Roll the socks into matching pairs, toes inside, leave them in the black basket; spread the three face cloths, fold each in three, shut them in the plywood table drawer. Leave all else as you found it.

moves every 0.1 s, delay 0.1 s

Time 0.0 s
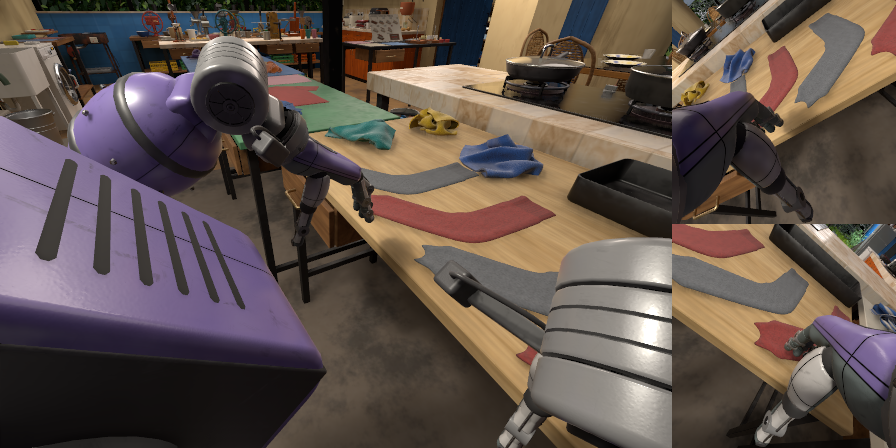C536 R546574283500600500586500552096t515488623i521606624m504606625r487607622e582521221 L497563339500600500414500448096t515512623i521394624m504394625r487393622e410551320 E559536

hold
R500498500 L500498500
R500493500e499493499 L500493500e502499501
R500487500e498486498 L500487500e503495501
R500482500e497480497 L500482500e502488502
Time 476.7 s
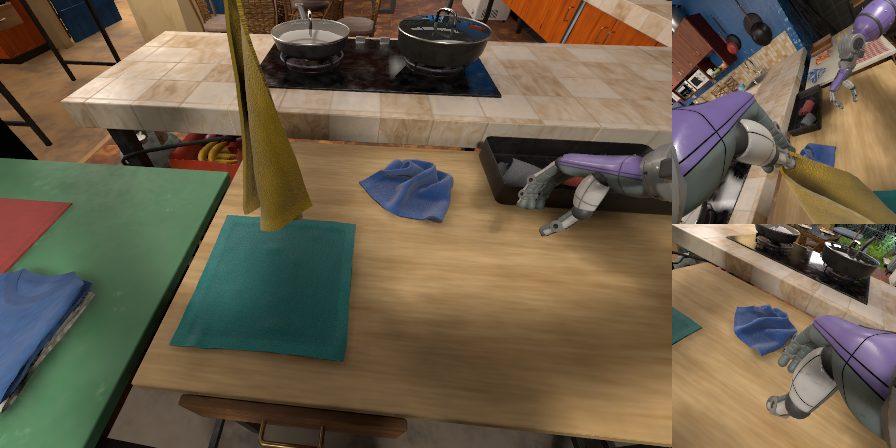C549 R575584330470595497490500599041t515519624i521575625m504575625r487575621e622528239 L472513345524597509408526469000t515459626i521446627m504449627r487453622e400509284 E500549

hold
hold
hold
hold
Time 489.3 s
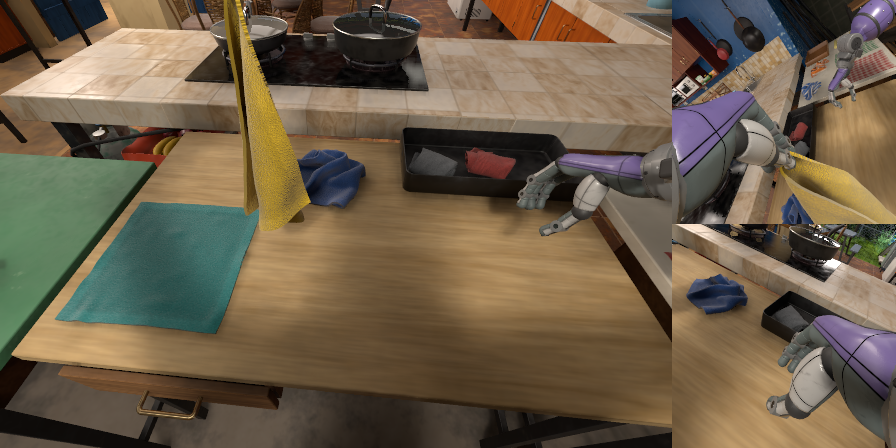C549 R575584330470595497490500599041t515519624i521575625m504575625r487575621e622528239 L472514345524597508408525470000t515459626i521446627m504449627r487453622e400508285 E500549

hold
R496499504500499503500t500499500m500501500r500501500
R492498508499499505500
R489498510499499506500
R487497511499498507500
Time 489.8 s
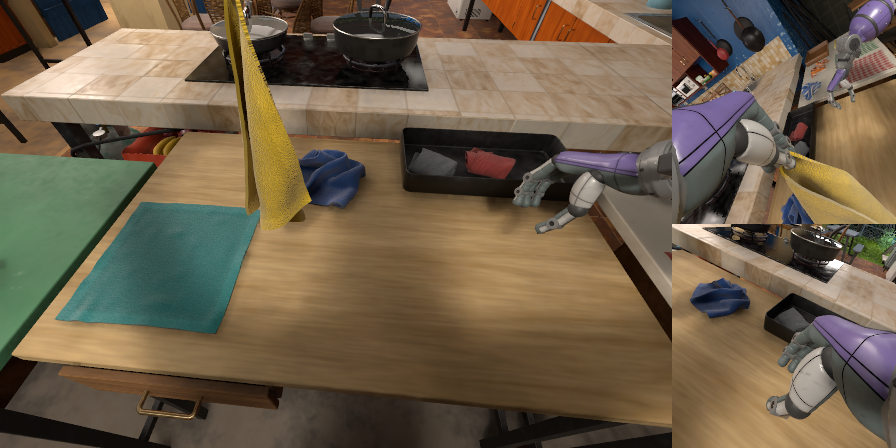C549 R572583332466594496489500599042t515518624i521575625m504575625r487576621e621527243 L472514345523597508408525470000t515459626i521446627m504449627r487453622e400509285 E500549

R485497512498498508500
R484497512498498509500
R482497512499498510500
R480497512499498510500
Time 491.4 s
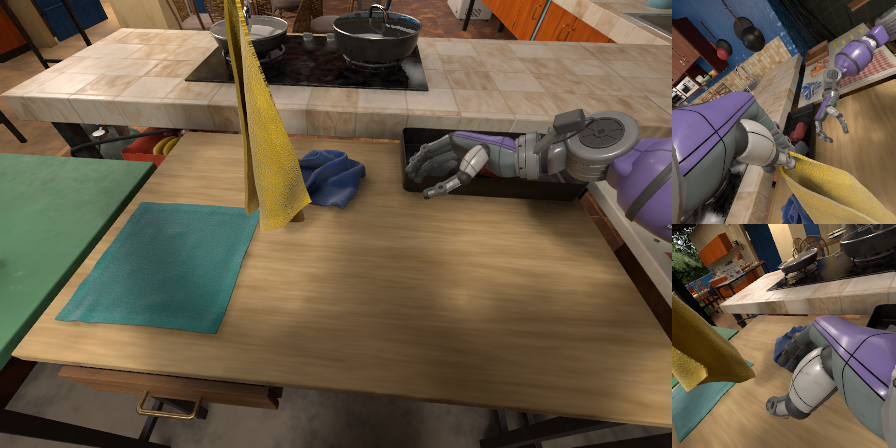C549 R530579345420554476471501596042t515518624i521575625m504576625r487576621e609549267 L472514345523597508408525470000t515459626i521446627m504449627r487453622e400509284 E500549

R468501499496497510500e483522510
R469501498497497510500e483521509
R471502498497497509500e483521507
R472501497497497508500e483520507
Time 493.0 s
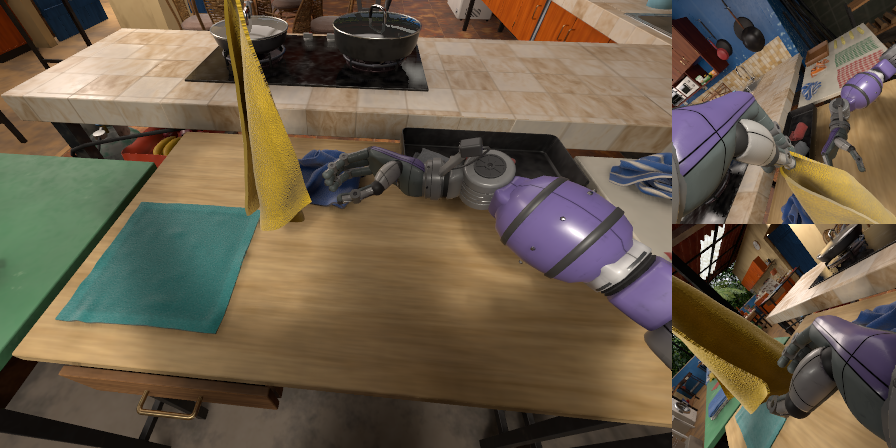C549 R497579341410522462461500592038t515520624i521573625m504574625r487574621e590571275 L472514345524597508408525470000t515459626i521446627m504449627r487453622e400509285 E500549

R485502495t500507499i500496500m500497500e495504501
R485501495t500497501i499500500m500499500e496501502
R484502494i500501500m500499500e496502502
R484502494500500499500i500502500e496501502
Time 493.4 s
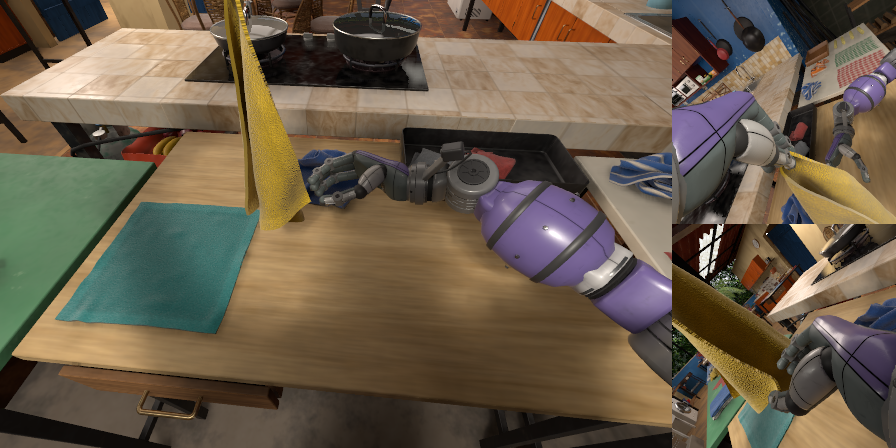C549 R490579339410522462461501592034t515523624i521572625m504572625r487573621e587574275 L472514345524597508408525470000t515459626i521446627m504449627r487453622e400509285 E500549

R486503494
R487503495
R489503495
R491502496
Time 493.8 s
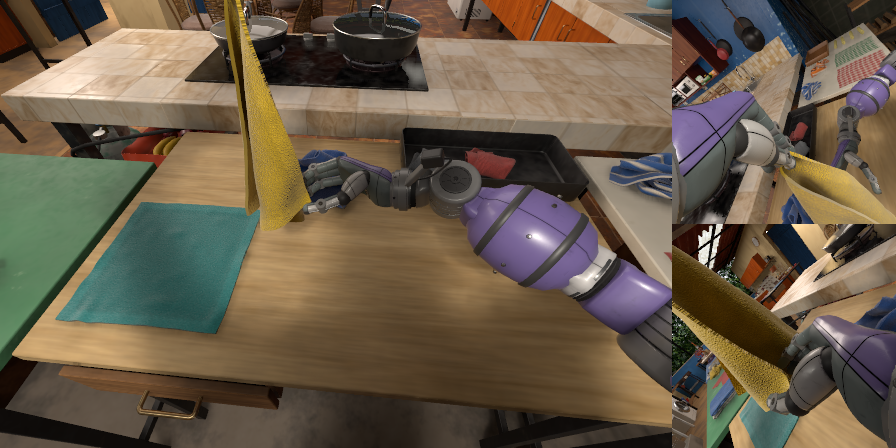C549 R484581337410522461461501592036t515522625i521573625m504573625r487573621e586574276 L472514345524597508408525470000t515459626i521446627m504449627r487453622e400509285 E500549

R496501498
hold
hold
Rt500506500i500495500m500495500r500495500
R500500500
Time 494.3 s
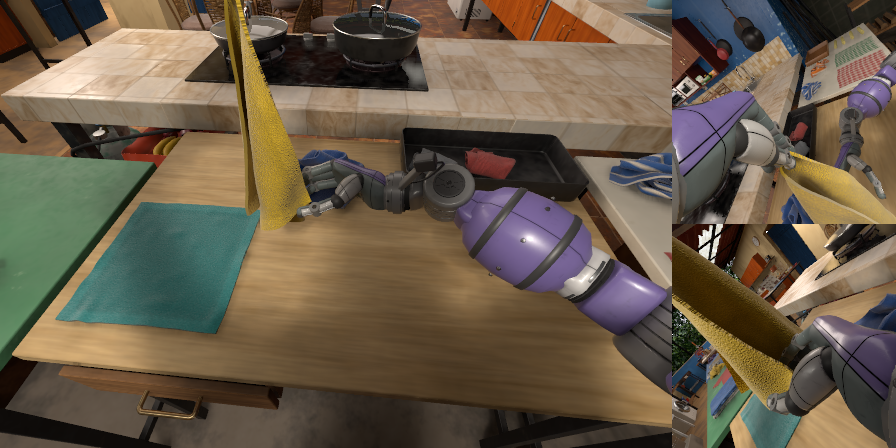C549 R483581336410522461461501592034t515523625i521572625m504571625r487572621e585574276 L472514345524597508408525470000t515459626i521446627m504449627r487453622e400509285 E500549

Rt500506500i500495500m500495500r500495500
Rt500505500i500495500m500495500r500496500
Rt500505500i500495500m500495500r500496500
Rt500504500i500495500m500495500r500495500
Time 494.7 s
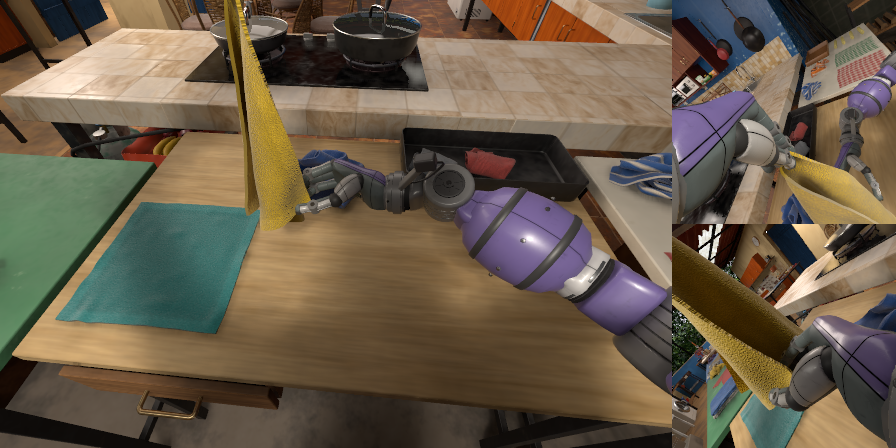C549 R483581336410522461461501592019t515530625i521565625m504564626r487565621e585574276 L472514345524597508408525470000t515459626i521446627m504449627r487453622e400509285 E500549

Rt500505500i500495500m500495500r500496500
Rt499505500i500495500m500495500r500495500
Rt499505500i500495500m500494500r500495500
Rt500505500i500495500m500494500r500495500
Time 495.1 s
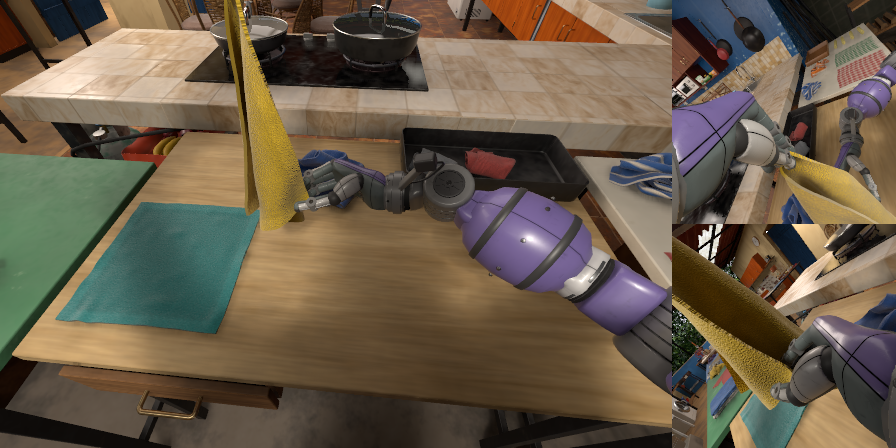C549 R483581336410522461461501592009t515535625i521559626m504559626r487560621e585574276 L472514345524597508408525470000t515459626i521446627m504449627r487453622e400509285 E500549

Rt500505500i500494500m500494500r500495500
Rt500505500i500494500m500494500r500495500
Rt500507499i500494499m500494499r500495500
Rt500508499i500492498m500494499r500495500
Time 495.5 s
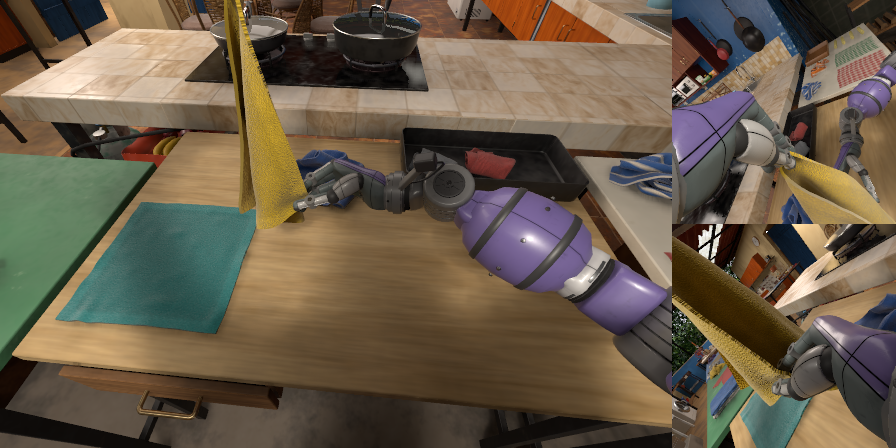C549 R483581336410522461461501592000t515538626i521554626m504552626r487554622e585574276 L472514345524597508408525470000t515459626i521446627m504449627r487453622e400509285 E500549

Rt500507497i500495498m500497498r500494500
Rt501516494i499490496m500495497
Rt502525490i498486494m501492496
Rt503527489i498484494m501492496
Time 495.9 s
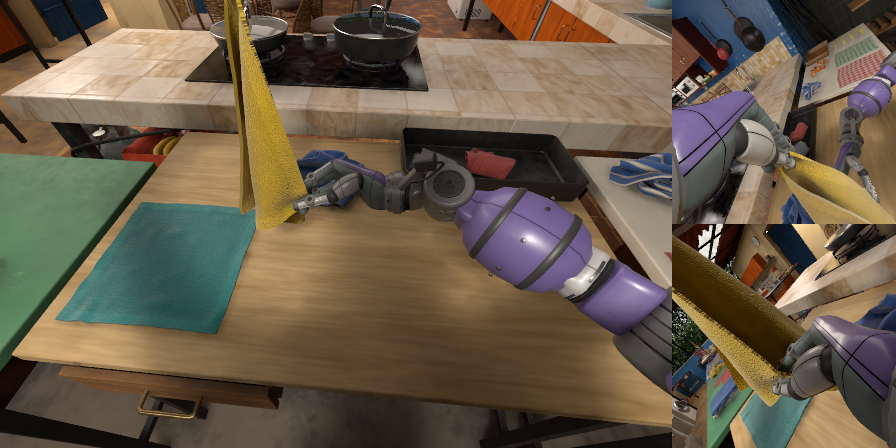C549 R483581336410522461461501592000t515539625i522553626m504551626r487548622e585574276 L472514345524597508408525470000t515459626i521446627m504449627r487453622e400509285 E500549

hold
hold
hold
hold
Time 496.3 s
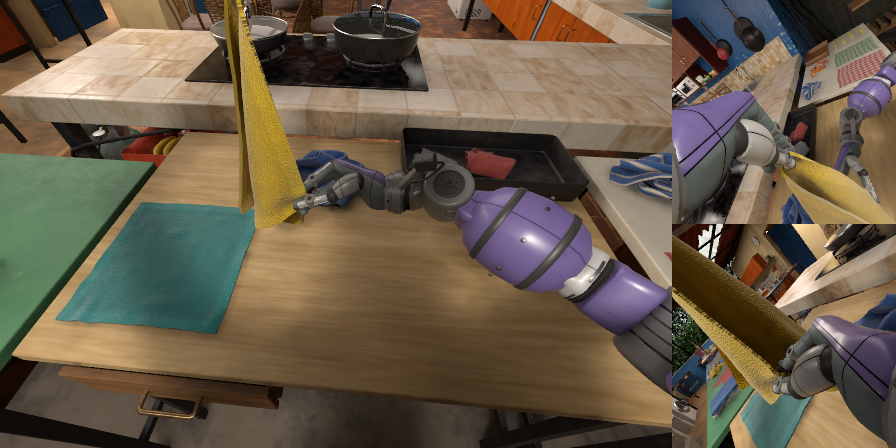C549 R483581336410522461461501592000t515540625i522552626m505551626r487547622e585574276 L472514345524597508408525470000t515459626i521446627m504449627r487453622e400509285 E500549

hold
hold
hold
hold
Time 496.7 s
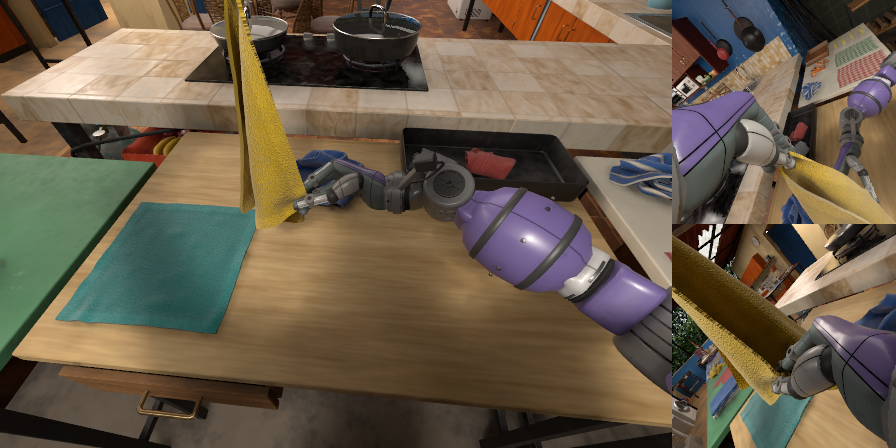C549 R483581336410522461461501592000t515540625i522552626m505551626r487547622e585574276 L472514345524597508408525470000t515459626i521446627m504449627r487453622e400509285 E500549

hold
hold
hold
hold
hold
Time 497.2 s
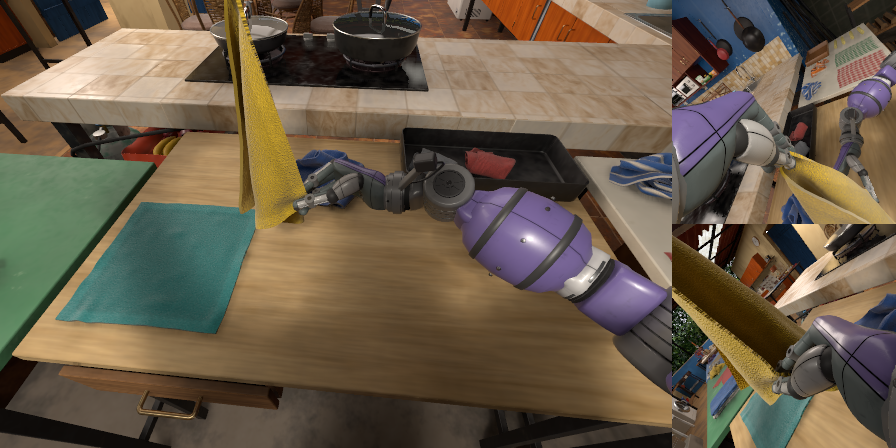C549 R483581336410522461461501592000t515540625i522552626m505551626r487547622e585574276 L472514345524597508408525470000t515459626i521446627m504449627r487453622e400509285 E500549

hold
hold
hold
R506498502501501498500 L497502501500499500500
R513496503501502496500 L495504502500498501500
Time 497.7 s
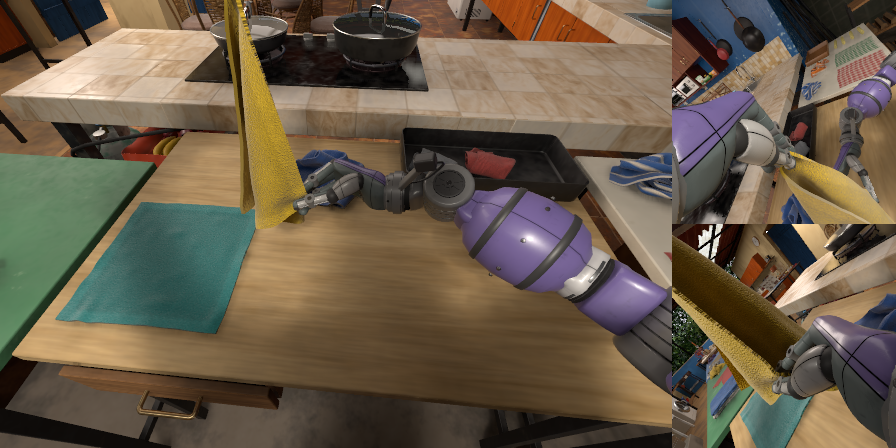C549 R483581336410522461461501592000t515540625i522552626m505551626r487547622e585574276 L472514345524597508408525470000t515459626i521446627m504449627r487453622e400509285 E500549

R517494504502502495500 L493506502499497501500
R518493505503503494500 L493507502499496501500
R519492505503503493500 L492507503500496501500
R521490506503503492500 L492508504500496501500
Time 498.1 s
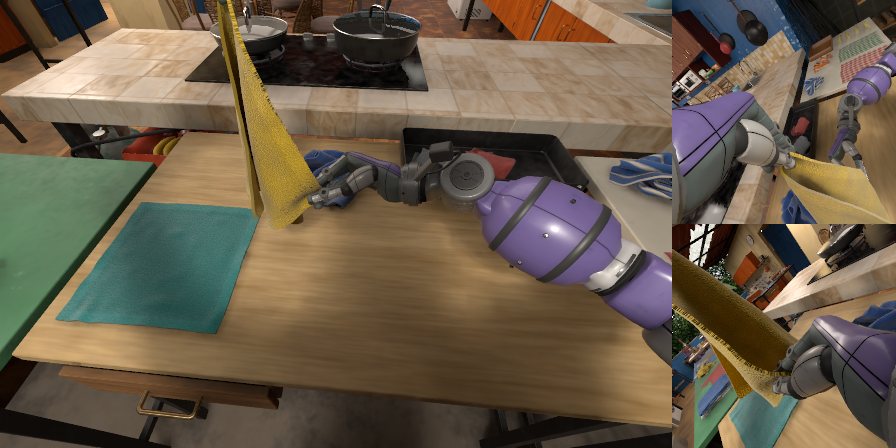C549 R489579338411530466464501593000t515540625i522552626m505551626r487547622e590569276 L469516346522597508409524466000t515459626i521446627m504449627r487453622e398510283 E500549

R522489506503503491500 L492508505500495501500
R522489506503503491500 L493509505499495501500
R522488507503503491500 L494509505499495501500
R523488508503503491500 L494510506500495501500
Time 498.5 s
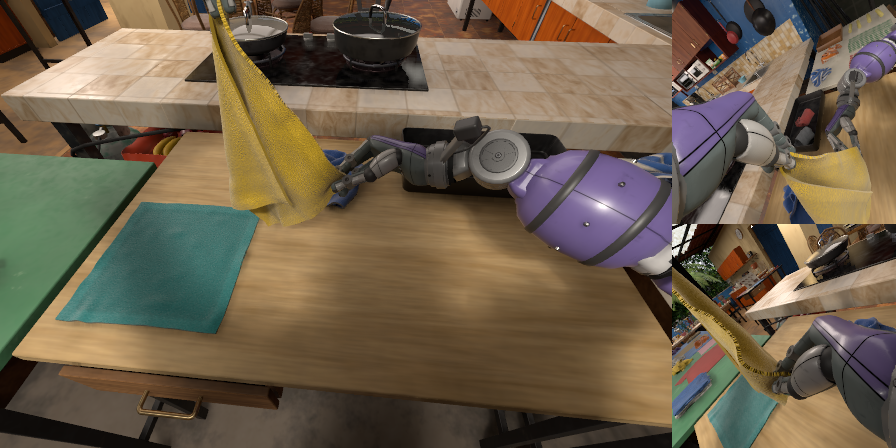C549 R500575341415544472470501595000t515540625i522552626m505551626r487547622e599558275 L465520348520598509412522458000t515459626i521446627m504449627r487453622e396511282 E500549

R523487508504504490500 L495510506500495501500
R521486508504504490500 L497510506499495501500
R520484509503503490500e508478501 L499510507498494500500
R520484509502503489500 L500511508498494500500
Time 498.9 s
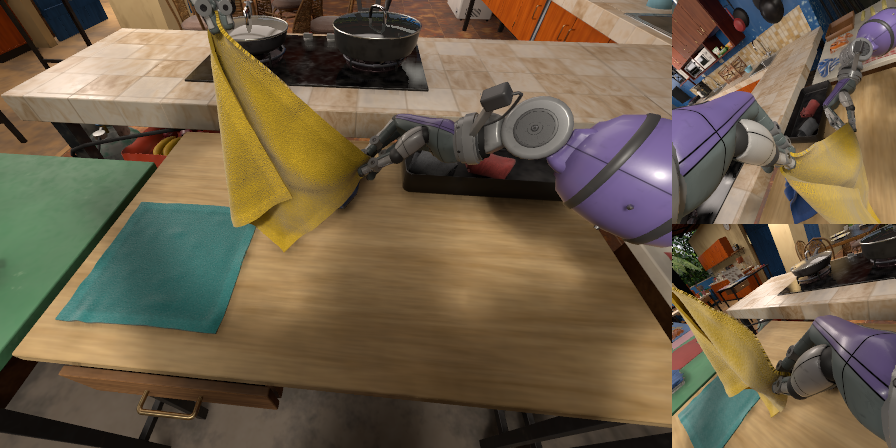C549 R509570345420556479475500597000t515540625i522552626m505551626r487547622e603552274 L463524350518598510415520452000t515459626i521446627m504449627r487453622e395512281 E500549

R520483509502503488500 L501512509498494500500
R519482508503502489500 L502511509498493499500
R518481509503502489500 L502511510498493499500e502500502
R517481509502502488500 L502511510498494499500e502499501
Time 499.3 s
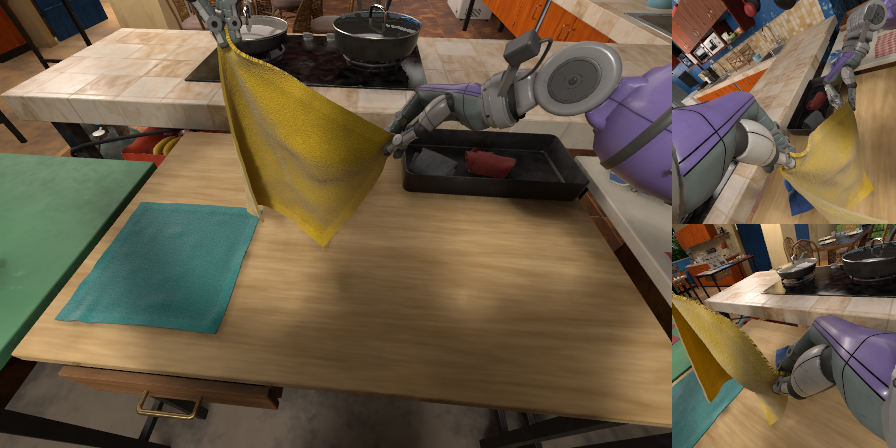C549 R518563348430570485479500598000t515540625i522552626m505551626r487547622e605543275 L464529354518598508420519443000t515459626i521446627m504449627r487453622e395514282 E500549

R516481510502502488500 L502512511498494499500
R514483509502503489500 L502511511498494499500
R513482510503503490500 L503509510498494499500
R512484510502502490500 L503510510498494499500
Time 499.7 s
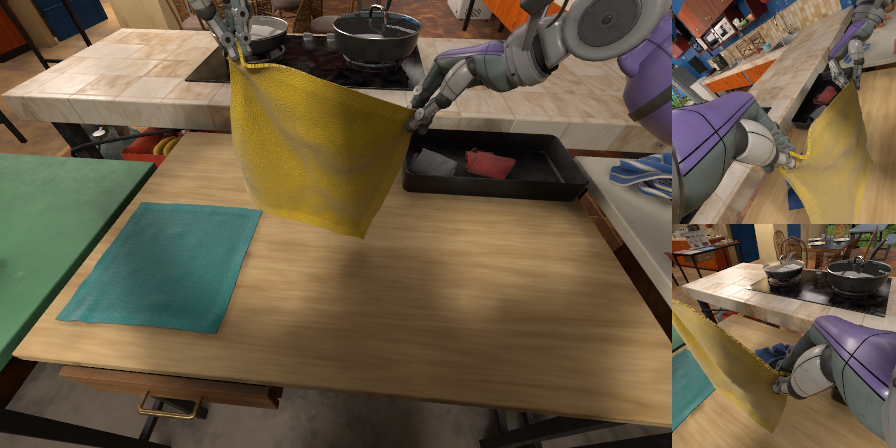C549 R526555353442581490483500598000t515540625i522552626m505551626r487547622e604536277 L465534359519598507426518435000t515459626i521446627m504449627r487453622e397514284 E500549

R510485510502502490500 L503510510498493499500
R509486510503503490500 L503509511498492499500
R508488510503503491500 L503507510498492499500
R507489510503502492500 L504506510498492499500
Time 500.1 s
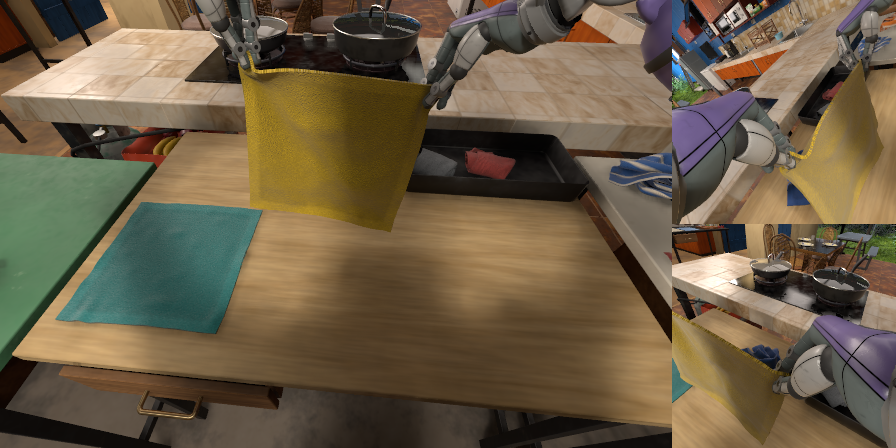C549 R531549357455589495486499599000t515540625i522552626m505551626r487547622e602531280 L466539363520598505433517427000t515459626i521446627m504449627r487453622e399515286 E500549

R505489510503502493500 L504506509498493499500
R505491509503503493500 L504506509499493500500
R504492508503503494500 L503505508499494500500
R503493507502502495500 L503504507499495499500
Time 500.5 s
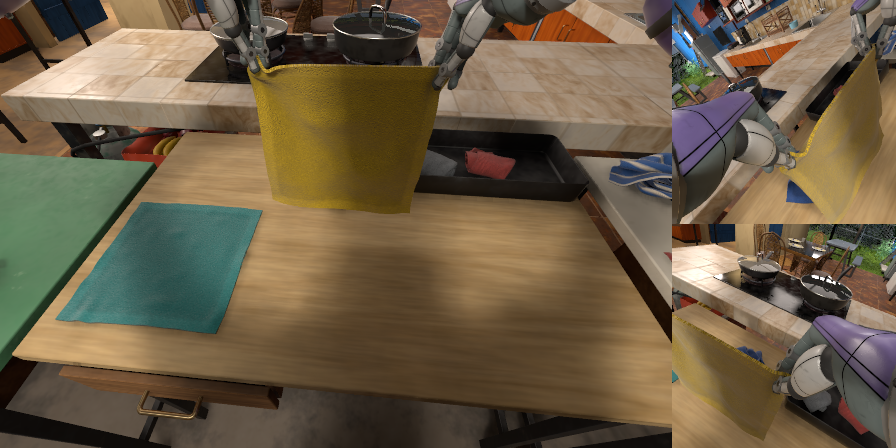C549 R534545362465594500490496599000t515540625i522552626m505551626r487547622e599527283 L468541368520598504442516420000t515459626i521446627m504449627r487453622e402515288 E500549

R502495505 L501503505499497500500
hold
hold
L500499499
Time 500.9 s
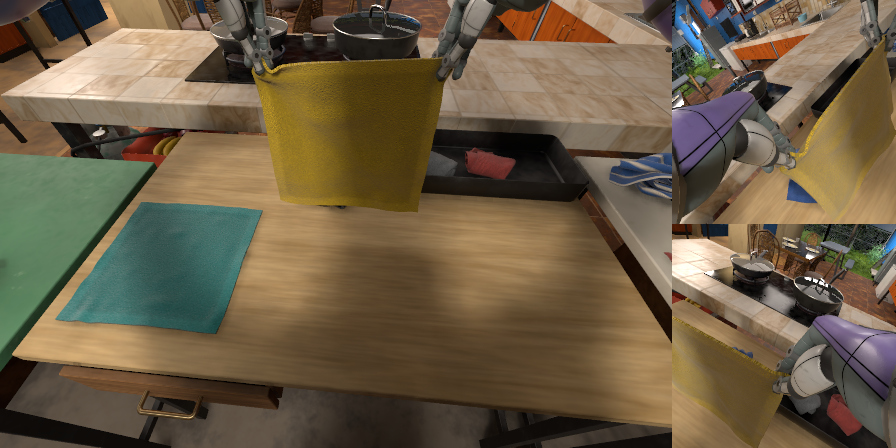C549 R535543364470595502492495600000t515540625i523552626m505551626r487547622e597525284 L469543370520598504446515417000t515459626i521446627m504449627r487453622e403515289 E500549

hold
L500500500
hold
hold
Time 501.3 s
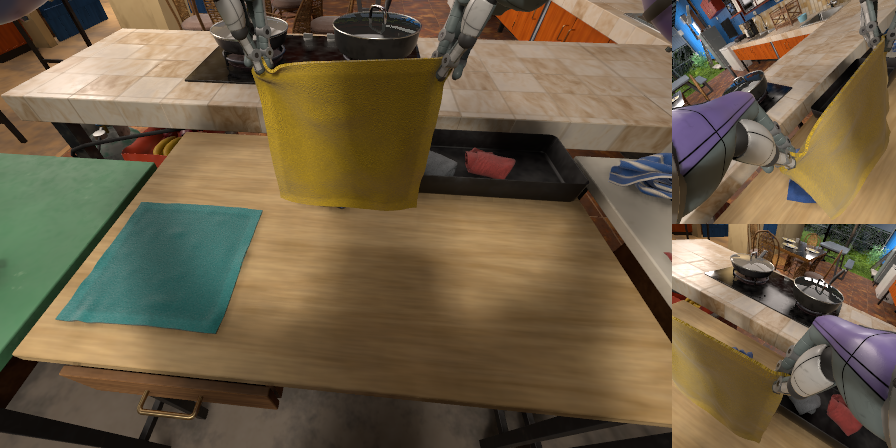C549 R535543364470595502492495600000t515540625i523552626m505551626r487547622e597525284 L469542370520598504446515417000t515459626i521446627m504449627r487453622e403515289 E500549

hold
hold
hold
hold
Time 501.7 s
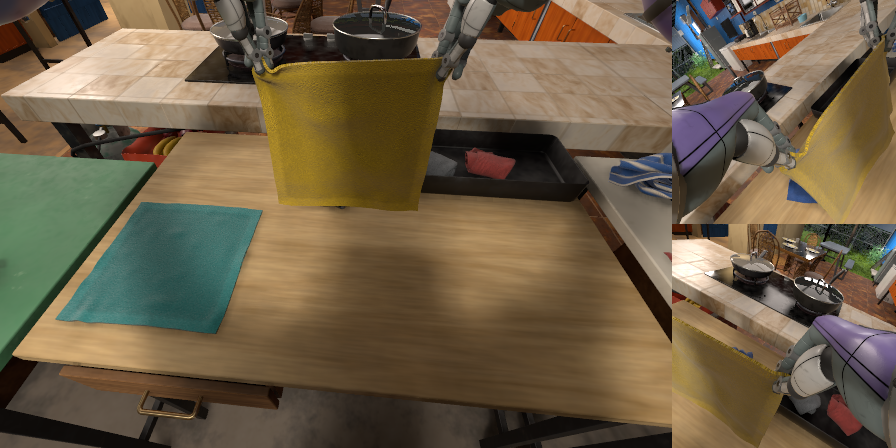C549 R535543364470595502492495600000t515540625i523552626m505551626r487547622e597525284 L469543370520598504446515417000t515459626i521446627m504449627r487453622e403515289 E500549

hold
hold
hold
hold
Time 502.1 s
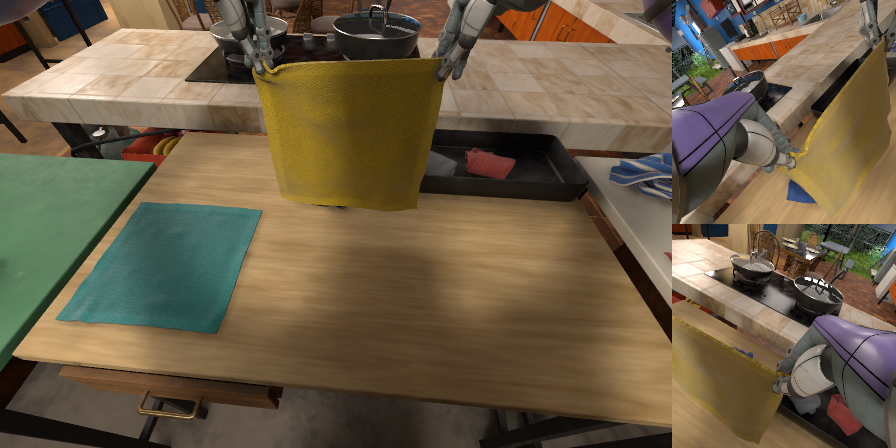C549 R535543364470595502492495600000t515540625i523552626m505551626r487547622e597525284 L469543370520598504446515417000t515459626i521446627m504449627r487453622e403515289 E500549

hold
hold
hold
hold
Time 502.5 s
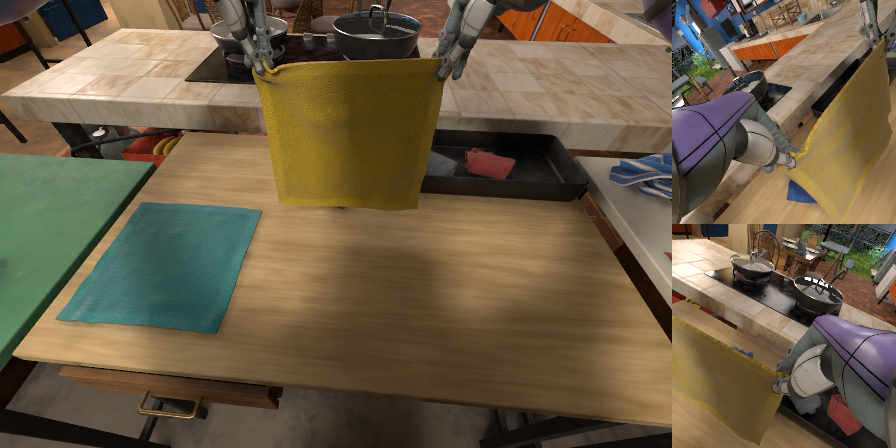C549 R535543364470595502492495600000t515540625i523552626m505551626r487547622e597525284 L469543370520598504446515417000t515459626i521446627m504449627r487453622e403515289 E500549

hold
hold
hold
hold
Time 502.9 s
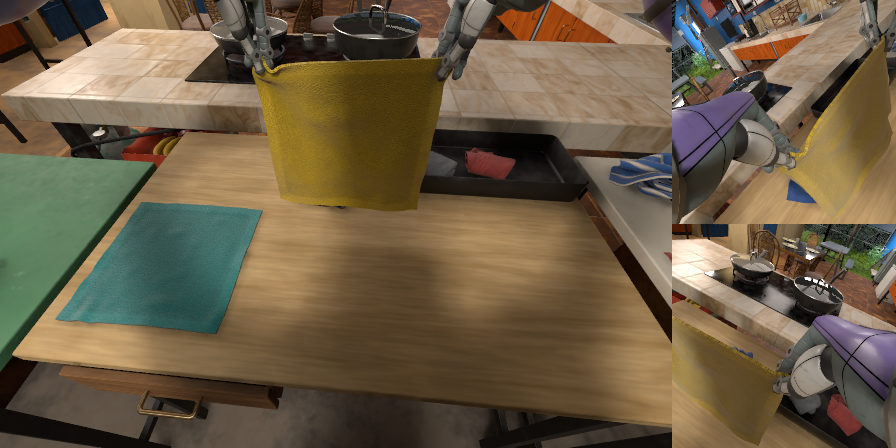C549 R535543364470595502492495600000t515540625i523552626m505551626r487547622e597525284 L469543370520598504446515417000t515459626i521446627m504449627r487453622e403515289 E500549

hold
hold
hold
hold
